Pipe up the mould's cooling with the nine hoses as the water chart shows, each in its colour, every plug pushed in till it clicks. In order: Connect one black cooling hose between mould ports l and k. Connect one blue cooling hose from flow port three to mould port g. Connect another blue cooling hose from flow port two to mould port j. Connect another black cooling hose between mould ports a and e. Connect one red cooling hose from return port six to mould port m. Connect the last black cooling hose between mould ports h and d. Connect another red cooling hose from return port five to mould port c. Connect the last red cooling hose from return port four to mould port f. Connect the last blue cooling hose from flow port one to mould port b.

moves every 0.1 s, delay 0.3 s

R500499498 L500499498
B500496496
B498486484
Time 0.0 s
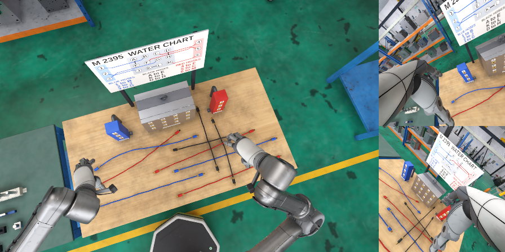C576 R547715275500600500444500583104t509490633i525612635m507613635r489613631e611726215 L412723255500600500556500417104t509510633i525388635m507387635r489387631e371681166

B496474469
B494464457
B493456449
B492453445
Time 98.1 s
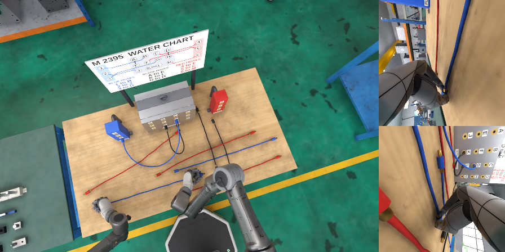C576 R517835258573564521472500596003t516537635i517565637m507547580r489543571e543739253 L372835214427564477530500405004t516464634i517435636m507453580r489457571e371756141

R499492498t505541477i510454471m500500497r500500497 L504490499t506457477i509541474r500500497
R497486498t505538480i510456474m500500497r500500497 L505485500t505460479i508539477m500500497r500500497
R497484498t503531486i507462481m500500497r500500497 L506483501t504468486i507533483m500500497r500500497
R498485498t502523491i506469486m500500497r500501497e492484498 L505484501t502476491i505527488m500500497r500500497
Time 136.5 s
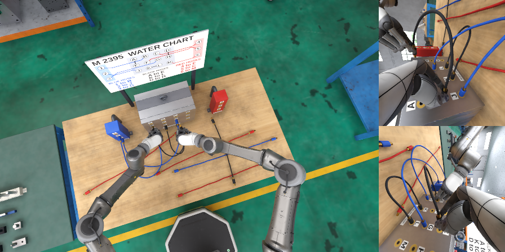C576 R492789315478566572404500471002t516537634i517563636m507549567r489546560e600720255 L452808318479566572404500471002t516462634i518437636m507452567r489453560e402743202

R500499499t510521493 L498499503t509469486i504532484
Rt510521493 L498499504t510465483i505535480
Rt510521492 L496499505t510461480i508538478
Rt510521492 L500499499500500500500t510457476i509541475
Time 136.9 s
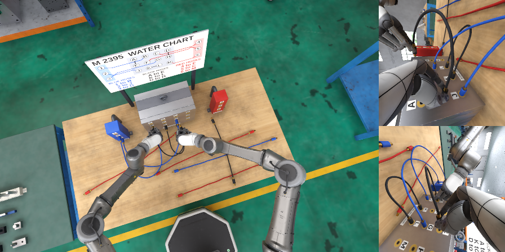C576 R492789315478566572404500471002t516537634i517563636m507549567r489546560e599720255 L452808318479566572404500471002t516462634i520437636m507452567r489453560e403743202

Rt510521492 L500499499t511457476
Rt510521493 Lt511457476
Rt510521493 Lt511458477
Rt510521493 L501498498t510459477
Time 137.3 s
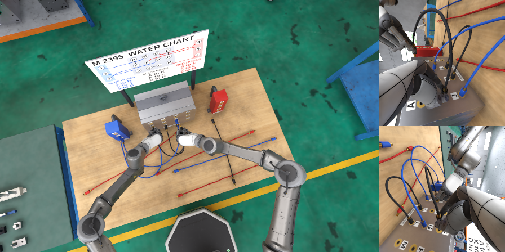C576 R492789315478566572404500471002t516537634i517563636m507549567r489546560e599720255 L452807318479567572404500472002t517462634i517437635m507452567r489453560e403742202

Rt510521492 Lt510459477
Rt510521492 Lt510462480i509540477
Rt510521492 Lt509469485i507533483m500499499r500500499
Rt510521493 Lt508476491i505526489m500499498r500499498
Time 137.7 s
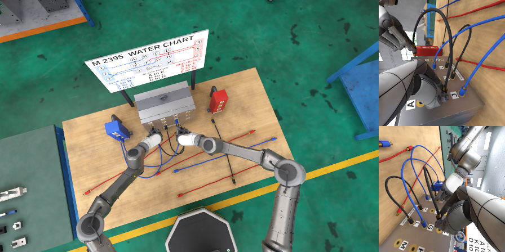C576 R492789315478566572404500470002t516537634i517563636m507549567r489546560e600720255 L452808318479567572404500471001t517461634i517436635m507452567r489453560e403742202

Rt510521493 Lt508481493i504521492m500499499r500500499
Rt510521493 L500499499501499500500t508481493
Rt510521492 L498499500t508480493m500501501r500500501
Rt510521492 L497500501t508478492i503524489
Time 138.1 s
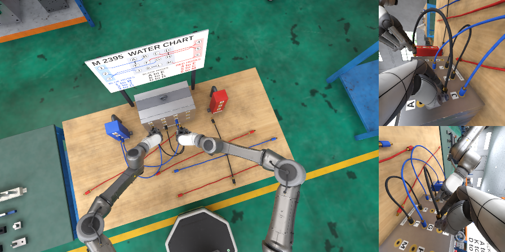C576 R492789315478566572404500470002t516537634i517563636m507549567r489546560e600720255 L452808318479567572404500471002t517462634i517436636m507451566r489453559e403742202

Rt510521492 L498499502t509479492i503525489r500500501
Rt510521493 L498499502t509474490i504529487m500500501
Rt510521493 L497500502t510469486i507531485
Rt510521493 L497500503t510465483i508535482
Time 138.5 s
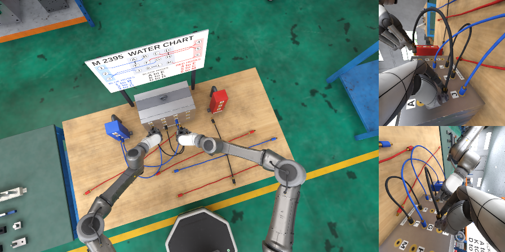C576 R492789315478566572404500471002t516537634i517563636m507549567r489546560e600720255 L451808319479566572404501471002t517462634i518436636m507451567r489453559e403743202

Rt510521492 L497499502t510462480i509538478
Rt510521492 L497499502t511458477i510542475
Rt510521492 Lt510459477
Rt510521492 L497499501t510460478
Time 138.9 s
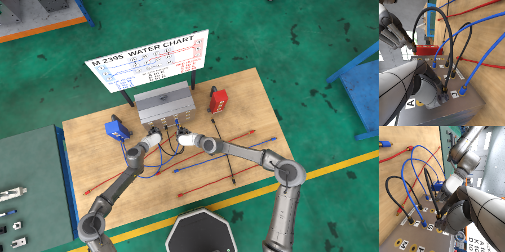C576 R492789315478566572404500471002t516537634i517563636m507549567r489546560e600720255 L451808320479566572404501471001t517461634i517436635m507451568r489453560e404743202

Rt510521493 Lt510460478i510543474
Rt510521493 Lt510460478
Rt510521493 Lt510460478
Rt510521492 Lt510460478
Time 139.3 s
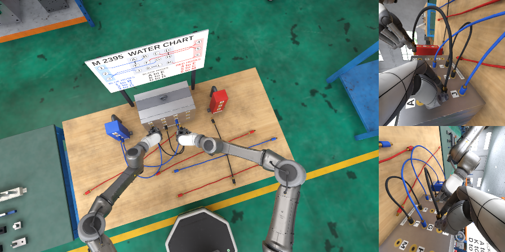C576 R492789315478566572404500471002t516537634i517563636m507549567r489546560e599720255 L451808320479566572404501471001t517460633i517436636m507451568r489453560e404743203

Rt510521492 Lt510461478
Rt510521492 L497499502t510461479
Rt510521492 L496499503t510461479
Rt510521492 L496499505t509461479
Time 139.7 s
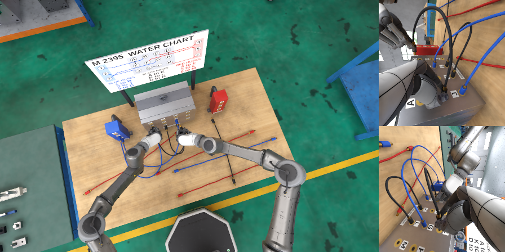C576 R492789315478566572404500471002t516537634i517563636m507549567r489546560e599720255 L451808320479566572404501471001t517460633i517436636m507451568r489453560e404743203

Rt510521493 L495499507t509461479
Rt510521493 L494499509t509461479
Rt510521492 L494499510
Rt510521492 L494499509t505459477i509543474
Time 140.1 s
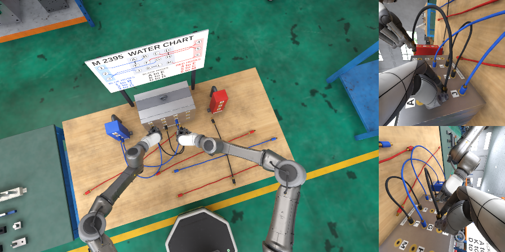C576 R492789315478566572404500471002t516537634i517563636m507549567r489546560e599720255 L451808320479566572404501471001t517460633i517436635m507451568r489453560e404743203

Rt510521492 L494499510t505459477
Rt510521492 L493499512t506459477
Rt510521492 L499500500500500500500t505460477
Rt510521493 Lt505460478
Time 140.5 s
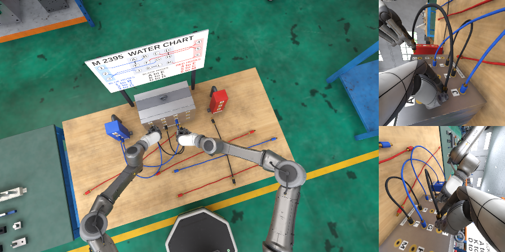C576 R492789314478566572404500470002t516537634i517563636m507549567r489546560e599720255 L451808321479567572404501471000t517460633i518436635m507451568r489453560e406742204

Rt510521493 L499500501t505460478
Rt510521492 Lt505460478
Rt510521492 Lt505460478
Rt510521492 Lt505460478
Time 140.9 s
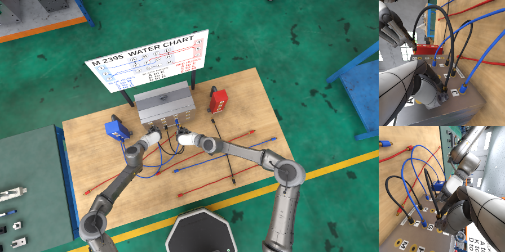C576 R492789315478566572404500471002t516537634i517563636m507549567r489546560e599720255 L451808321480567572404501472000t517460633i518435635m507451568r489453560e405742204

Rt510521492 Lt505460478
Rt510521492 Lt505460478
Rt510521493 Lt505460478
Rt510521493 L498499501t502476490i504526489
Rt510521492 L498498501t500498499i500503499
Rt510521492 L499498501500500500500t500501500i500499500
Rt510521492
Rt510521492 Li500500499
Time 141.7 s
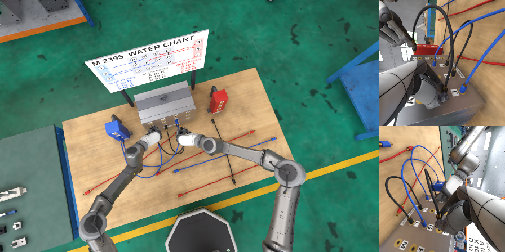C576 R492789315478566572404500471002t516537634i517563636m507549567r489546560e599720255 L451808321480567572404501472001t517460633i518435635m507451568r489453560e405742204

Rt510521492 Lt500500499i500500499
Rt510521492 L499494496t500504500i500496500
Rt510521493 L499485489t498509500i499494500m500502504r500502505
R495499497t510521493 L495478480t499508501i499494500m500501506
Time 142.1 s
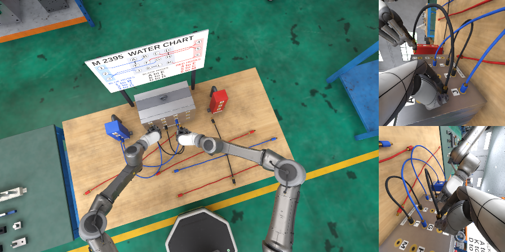C576 R492789315478566572404500471002t516537634i517563636m507549567r489546560e600720255 L450808322480567572404501472004t517462633i517433635m507451568r489453560e405741204

R483499493t510521492 L485477470t499504501i499498500m500500506r500501506
R469499489t510521492 L475480464i500501500m500500507r500501506
R458499486t510521492 L469484464m500500506r500501505
R453499485t510523491i504476490m500500501 L466487465i500502500m500501504r500501504
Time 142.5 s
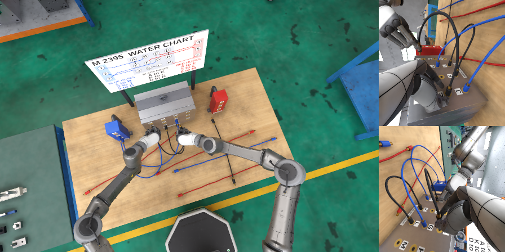C576 R491789315478566572404500470002t516537634i517563636m507549567r489546560e599720255 L449802318480567572404501472014t515469633i517427635m507453571r489455564e401737201

R453501485t510528489i505472487 L465489466m499500502r500501502
R454501488t511532486i506468484 L465489467
R457502495t511536483i506463480 L465489468
R467505504t512539480i509461478 L466490470m500500501
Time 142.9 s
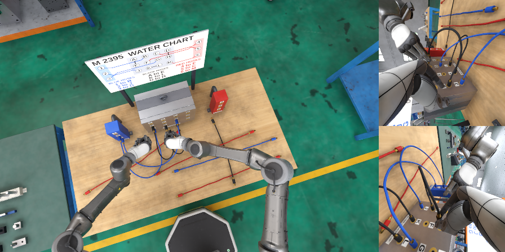C576 R474789310478566572404500471002t516537634i518563636m507549567r489546560e584718257 L437794302480566572404501472014t515470634i517428635m507453579r489456570e387730186

R481506514t512543476i510458474 L468492473
R492505518500500501500t512543476 L474493478499500501500
R498502515t512542477 L484495484
R501499510t512541477 L491497490
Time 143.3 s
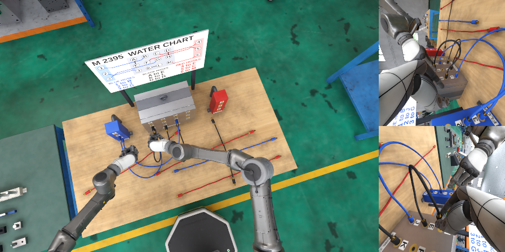C576 R456791308479566572404501471002t516538634i517563636m507549568r489546560e566719258 L421790289480566572404501472014t515470634i517428635m506453580r489457571e378723171

Rt512541477
Rt511539479i510459475
Rt511532485i508465482m500500499r500501499
R501499499t510525490i505472487m500501498 L501498499
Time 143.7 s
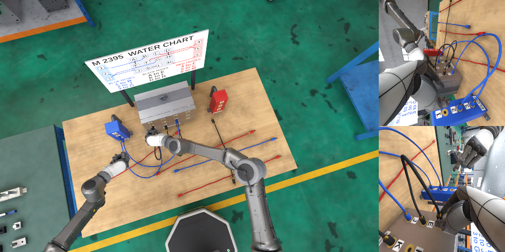C576 R453793315478566572404500471001t517539634i517563636m507549568r489546560e562724258 L413788282479567572404500472014t515470634i517428635m507453580r489457571e375719163

Rt510519493i504478491
Rt510520493
Rt510520493m500499501r500500501
Rt510521492
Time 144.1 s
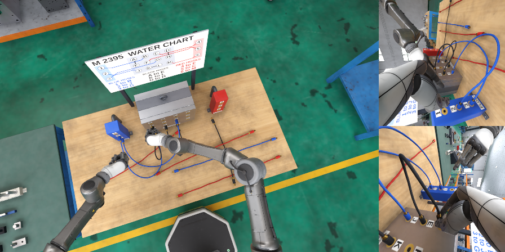C576 R453793315478566572404500471002t517538634i517563636m507549567r489547559e562724258 L412788281479567571404500472014t515470634i517428635m507453580r489457571e375718163

Rt510521492
Rt510521492r500499500
Rt510521493
Rt510521493
R501500501t510521493
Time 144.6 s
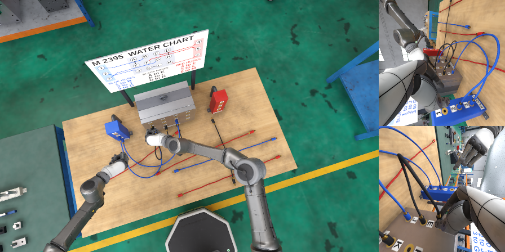C576 R453793315478566572404500471002t516537634i517563636m507548567r489547560e562724258 L412788281479567571404500472014t515470634i517428635m507453580r489457571e375718163

R500501503t510521492
R500500503t510521492
R500499503t510521492
R500499503t510521492
R500498502t510521492
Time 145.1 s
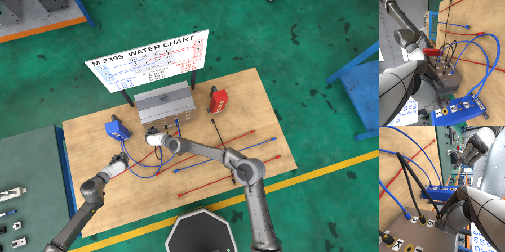C576 R452793316478566572404500471002t516537634i517563636m507548567r489546560e562725258 L412788281479567571404500472014t515470634i517428635m507453580r489457571e375718163

R501498502t510521492
R501498502t510521492
R501499502t510524491i504475489
R501499503t511528488i506471486
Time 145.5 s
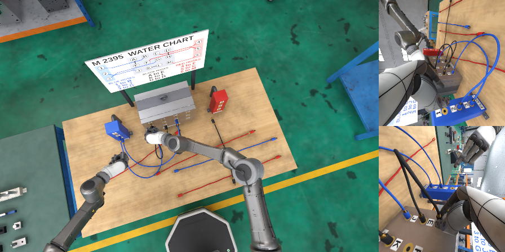C576 R452793318478566572404500471002t516537634i517563636m507548567r489546560e561726258 L412788281479567571404500472014t515470634i517428635m507453580r489457571e375718163

R501499504t511533485i506466482
R501499505t511537482i506462479 L501500500
R501499506t512541479i510461477
R501500500500500500500t512543476i510459475
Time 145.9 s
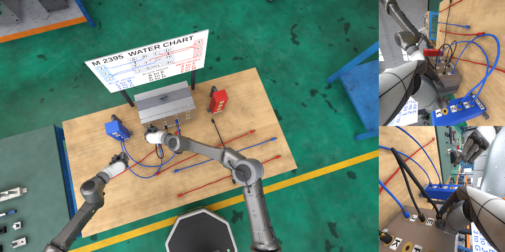C576 R452793318478566572404500470002t516537634i519563636m507549567r489546560e560726258 L412787281479567571404500472014t515470634i517428635m507453580r489457571e375718163

Rt512543476
Rt512542476
R502498500501501501500t512542477
Rt512541478i511457474
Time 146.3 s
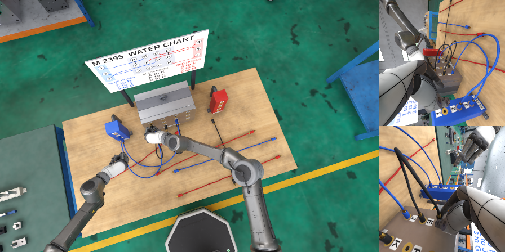C576 R452793318478567571405500470001t516538634i517563635m507549567r489546560e560726258 L412788281479567571404500472014t515470634i517428635m507453580r489457571e375718163

Rt512541478
Rt512541478
Rt512541478
R502499501t512541478
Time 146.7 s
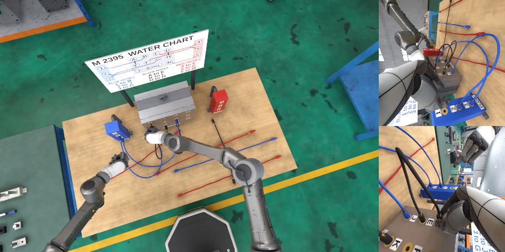C576 R452793318478566572404500471001t517539634i517563636m507549567r489546560e561726258 L412788281479567571404500472014t515470634i517428635m507453580r489457571e375718163

R502499502t512541478
R503498502t512541478
R504498502t512541478
R503498502t512541478
R502497500t511537481i510459477
R501496500t511540478i511456473
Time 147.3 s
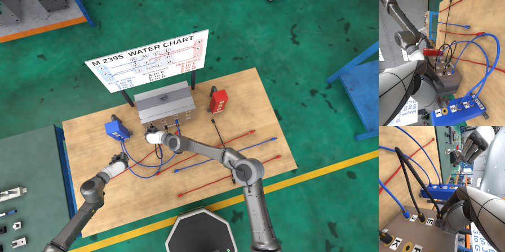C576 R452793318478566572404500471001t517539634i517564636m507549567r489546560e561726258 L412788281479567571404500472014t515470634i517428635m507453580r489457571e375718163

R500496499t511540478
R499498499t511540478
R498499498t511540478
R498500498t511540478
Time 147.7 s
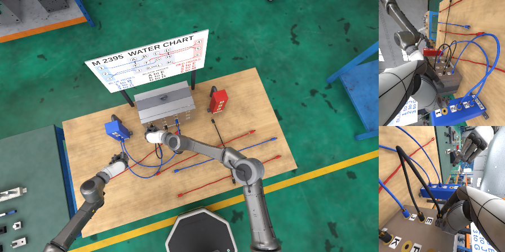C576 R452793319478566572404500470001t517539634i517564636m507549567r489546560e561726258 L412788281479567571404500472014t515470634i517428635m507453580r489457571e375718163

R499501498t511540478
R499502498t511540478
R500503499t511540478
R501503499500500500500t511540478
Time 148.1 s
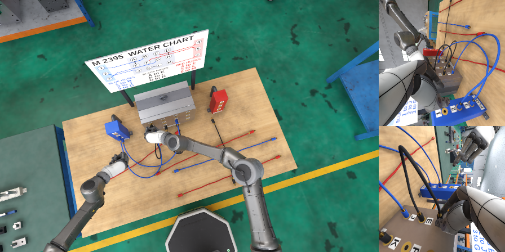C576 R452793319478566572404500471001t517539633i517564636m507549567r489546560e560726258 L413788282479567571404500472014t515470634i517428635m507453580r489457571e375718163

R502503499t511540478
R503502499t511540478
R504501500t511540478
R504500500t511540478
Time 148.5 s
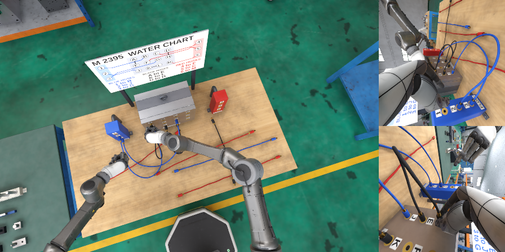C576 R452794319478566572404500471001t517539633i517564636m507549567r489546560e560727258 L412788281479567571404500472014t515470634i517428635m507453580r489457571e375718163

R504498500t511539479
R503497500t511539479
R502497500t511539479
R501497499t511539479
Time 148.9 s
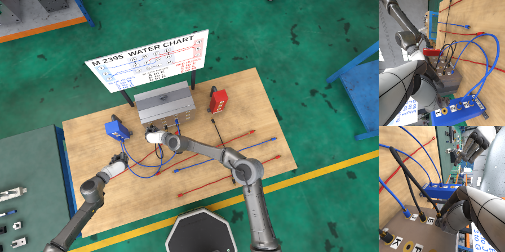C576 R452794319478566572404500471000t517540633i517565636m507549567r489546560e561727258 L412788281479567571404500472014t515470634i517428635m507453580r489457571e375718163

Rt510539479i511455472
R501499502t510539479
R500499504t510539479
R501499504t510539479
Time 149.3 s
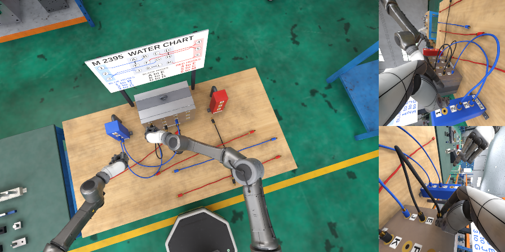C576 R452793319478566572404500471000t517540633i517565636m507549567r489546560e561726258 L412788281479567571404500472014t515470634i517428635m507453580r489457571e375718163

Rt510539479
Rt510538479
Rt510538479
Rt510538479
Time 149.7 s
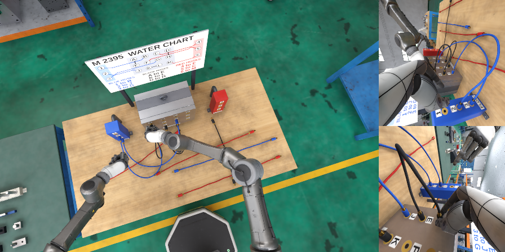C576 R452793319478566572404500471000t517540633i517565636m507549567r489546560e560726258 L412788281479567571404500472014t515470634i517428635m507453580r489457571e375718163

R502499503t510538479
R502498506t510538479
R501498507t510538479i511454472
R501498509t510538479
R501499511t510538479
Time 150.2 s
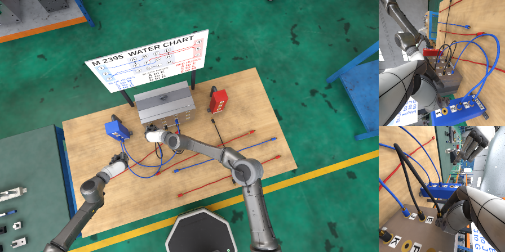C576 R452793320478566571404500471000t517540633i517565636m507549567r489546560e560727258 L412788281479567571404500472014t515470634i517428635m507453580r489457571e375718163

R500499512t510537480
R500498512t505540478i510455474
R500498512t505540478
R499498514t505540478
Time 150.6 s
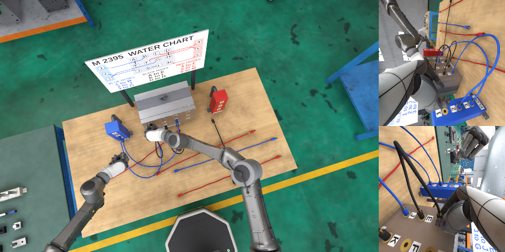C576 R451793321478567571405500470000t517541633i517565636m507549567r489546560e559727257 L412787281479567572404500472014t515470634i517428635m507453580r489457571e375718163

R501500500500500500500t505540478
Rt505540478
Rt505539478i509454473
Rt506540477
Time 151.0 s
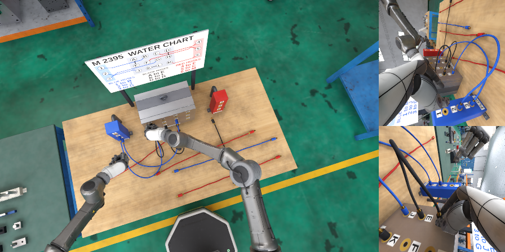C576 R452793321477567571405500470000t517541633i517565636m507549567r489546560e558728257 L413787281479567572404500472014t515470634i517428635m507453580r489457571e376718163

Rt505539478
Rt505539478
Rt503525489i505470487 L503499500500499500500
R500500501499499500500t501505499i501495499 L508499500500497500500
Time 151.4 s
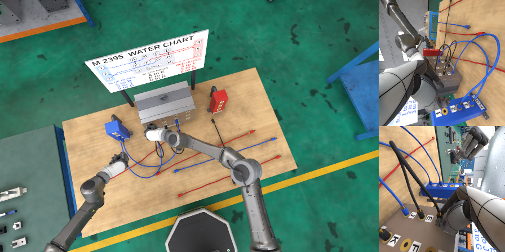C576 R451793321477567571405500470000t517541633i517565636m507549567r489546560e559727258 L412788281479567571404500472014t515470634i517428635m507453580r489457571e375718163

Rt500500499i500501500 L514499499500494500500
R500500502t500500499 L519498498500492500500
Ri500501500 L521498498500491501500
Rt500501500i500501500 L521498498501491501500
